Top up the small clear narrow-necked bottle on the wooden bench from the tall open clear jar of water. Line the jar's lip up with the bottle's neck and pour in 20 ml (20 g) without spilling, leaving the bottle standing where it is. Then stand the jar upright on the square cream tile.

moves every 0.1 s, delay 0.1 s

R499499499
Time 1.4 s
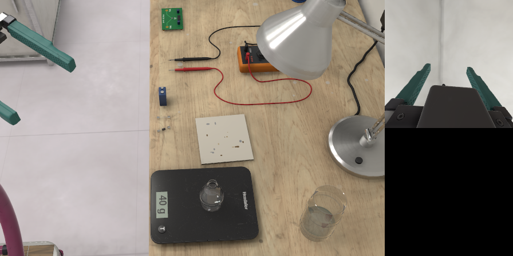C554 R454596336582507444557496582080e323535363

R504502500
R512506500501499502500
R522511501501499503500
R528515502502498504500
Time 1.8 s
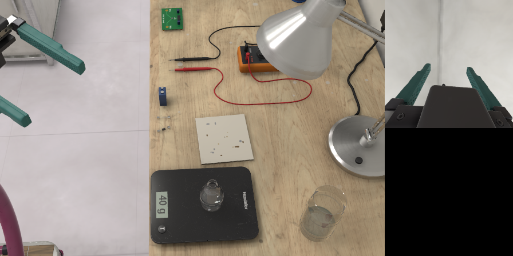C554 R457598336583509444556496583080e326535363

R535521504502498505500
R540525504502497505500
R542530504503497506500
R538533504503497506500
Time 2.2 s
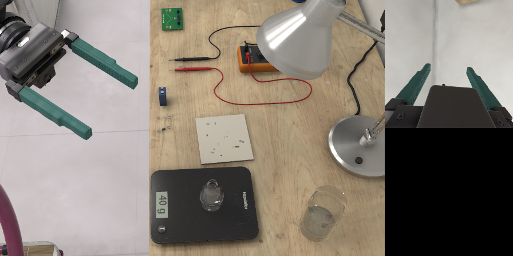C554 R474608338583517447554498584080e344534365

R533537505503497506500
R529541504503496507500
R530542504504496508500
R534539505504496507500
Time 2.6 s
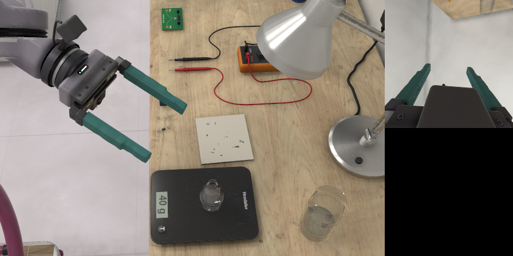C554 R489626340583528452550500587080e366537367

R537536506503497507500e545516497
R538535506503497507500
R538535506504496507500
R538536507504496507500
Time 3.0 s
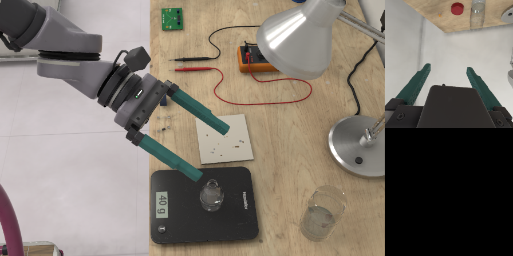C554 R506642343582539458546500589080e385544366

R538536506503496507500
R538536507503496508500
R537535507503496508500
R537535508504496507500
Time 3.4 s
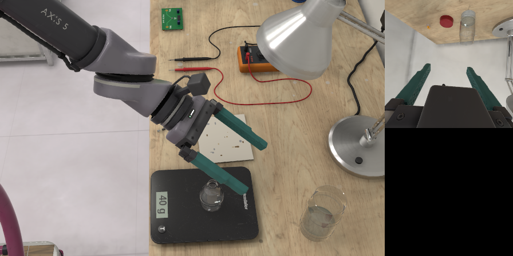C554 R523658346579550464541501591080e403555366

R537536507504497507500
R536535507503497507500
R533533508503496507500e531533505
R529529506503496506500
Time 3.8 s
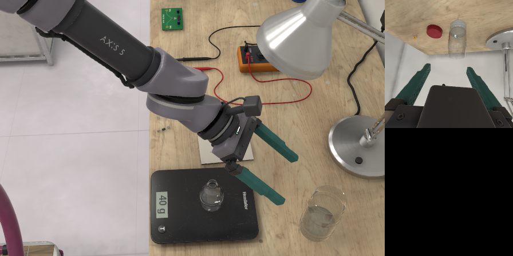C554 R539674350574560470536501593080e418568369

R523522504503497505500
R518516505502498504500
R511509504
R504503501501499500500
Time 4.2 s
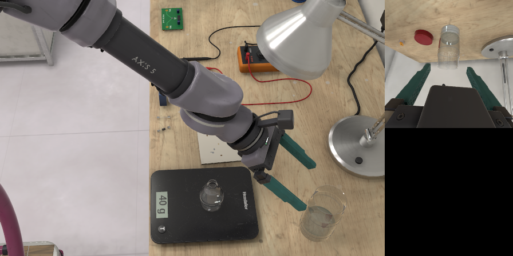C554 R549684352571566475533500594080e427580372

hold
R499498499500500500500
hold
hold
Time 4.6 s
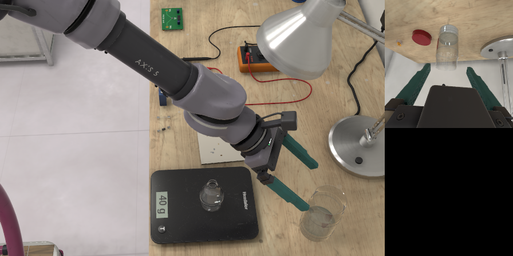C554 R550685352571566476532500595080e428581372

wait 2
R498498499
R497498498
R497498497
R498498498
hold
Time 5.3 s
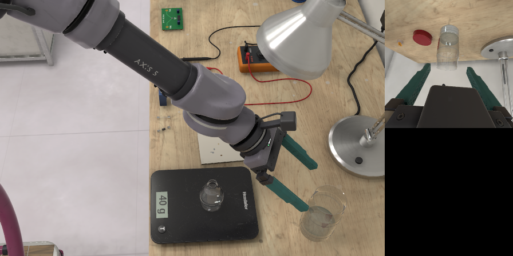C554 R549684352571566476532500595080e428581372

hold
R502507498
R507515496
R511522494
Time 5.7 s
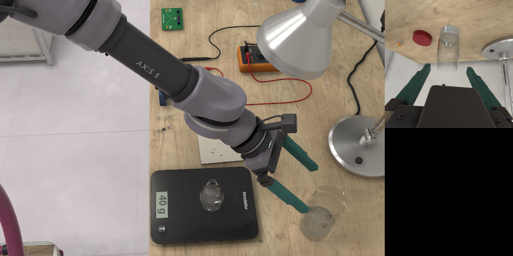C554 R550687351571567476533500595080e429582372

R513525493
R514528492
R516528492e517531492
R515524493
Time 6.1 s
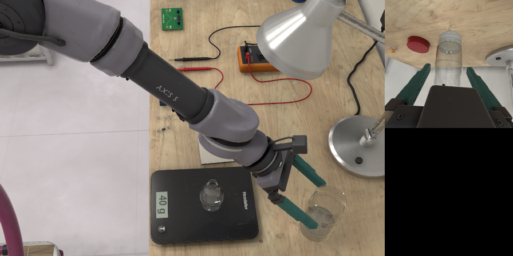C554 R556698348570567476533500595080e435592371

R514520494
R511514495
R508509495
R504503497
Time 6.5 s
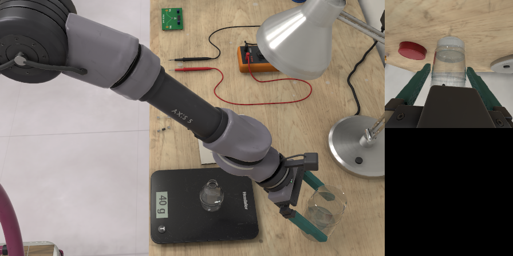C554 R562707346570567476533500595080e440603369

hold
hold
hold
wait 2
R499498501
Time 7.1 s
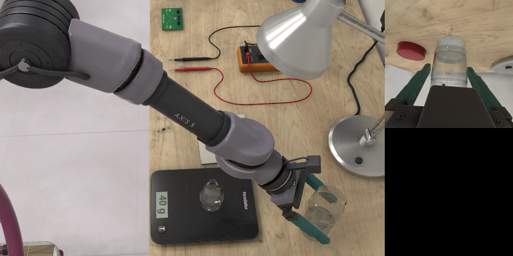C554 R563708346571566476533500595080e441605368

hold
hold
hold
R499499499500500500460
R499499499500500500460
